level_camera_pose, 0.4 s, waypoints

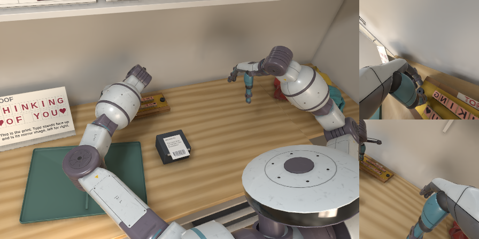R 358 773 950, 0 100 0, -39 0 92, 119, tips 21 -14 152, 30 130 154, 6 130 155. L -192 970 970, -1 100 2, 99 1 -11, 29, tips 27 -33 154, 33 -82 154, 9 -83 155. Base. Camera 1018, 9 72 69, 99 -12 0
R589693488500600500461500592119t500500500i500500500m500500500 L452742492499600502599501489029t500500500i500500500m500500500 B500500500

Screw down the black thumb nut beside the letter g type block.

R589693487 L452743492498600500600502507019t495497500i500506500m500507500
